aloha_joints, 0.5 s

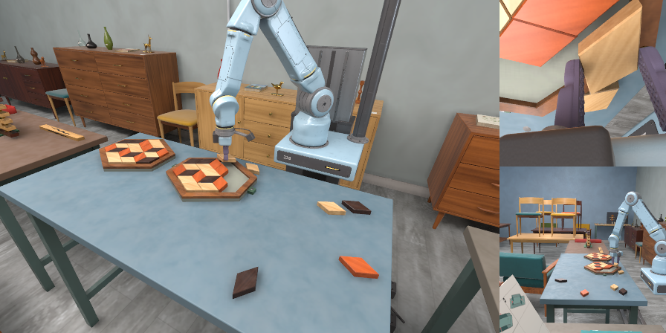R joints 39 33 3 131 -10 19 24, 367 -225 59, 0 0 -100, -87 -50 0, 41. Torso joints 539. Base. Camera 1046 224 469, -78 -40 -49, -47 88 2
[0.677, 0.573, 0.053, 2.281, -0.175, 0.335, 0.416, 0.57, 0.539, 0.000, 0.000, 0.000]

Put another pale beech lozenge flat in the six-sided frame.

[0.671, 0.616, 0.045, 2.274, -0.166, 0.294, 0.428, 0.45, 0.539, 0.000, 0.000, 0.000]
